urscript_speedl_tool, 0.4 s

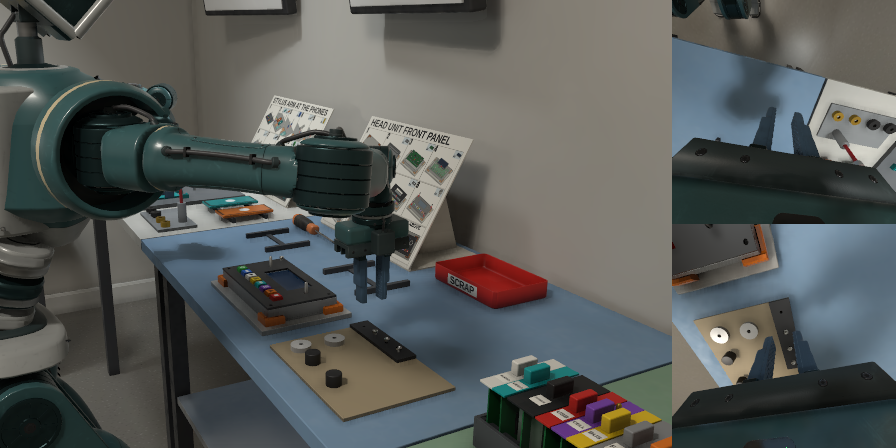R 56 427 1093, 0 100 1, 89 0 46, 26. L -384 377 1599, 0 100 -1, -47 0 88, 23. Base. Camera 507, 0 27 96, 100 0 0

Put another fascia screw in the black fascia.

speedl(in_tool([-0.019, 0.001, 0.088, 0.00, 0.00, 0.00]), a=5) # right
rq_move(195) # right
speedl(in_tool([0.000, 0.000, 0.000, 0.00, 0.00, 0.00]), a=5) # left
rq_move(201) # left
set_base([0.000, 0.000, 0.000])
